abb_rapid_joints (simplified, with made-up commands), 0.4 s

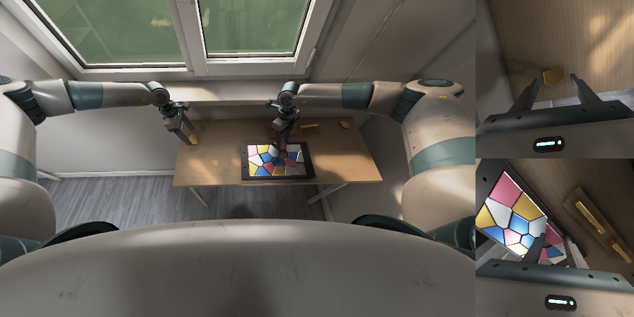R joints 75 38 -100 100 -100 84 24, 539 -231 53, -16 -13 -98, 66 -75 -1, 50. L joints 82 43 -110 94 -91 55 -41, 604 228 45, -1 -20 -98, -100 2 0, 81. Torso joints 794. Base. Camera 121 -1 700, 47 -1 -88, -2 -100 0
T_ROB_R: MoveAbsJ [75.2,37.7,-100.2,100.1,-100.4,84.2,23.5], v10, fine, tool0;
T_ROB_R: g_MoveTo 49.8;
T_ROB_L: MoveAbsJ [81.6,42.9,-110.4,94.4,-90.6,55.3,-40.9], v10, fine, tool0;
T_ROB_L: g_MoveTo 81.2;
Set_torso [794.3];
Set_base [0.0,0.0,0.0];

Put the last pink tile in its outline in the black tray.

T_ROB_R: MoveAbsJ [75.0,37.5,-100.3,99.8,-101.0,83.9,23.2], v20, fine, tool0;
T_ROB_R: g_MoveTo 40.0;
Set_base [0.0,0.1,0.0];
